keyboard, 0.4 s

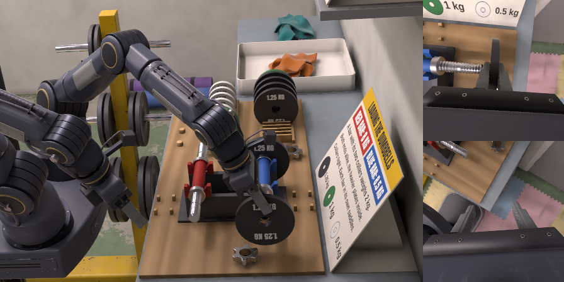R -217 782 1127, 37 90 23, 52 1 -85, 69. L 55 874 1252, 43 90 -2, -5 0 -100, 13. Base. Camera 1853, -4 49 87, 100 7 0

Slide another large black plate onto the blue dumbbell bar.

L> d1 f6 w3 x6
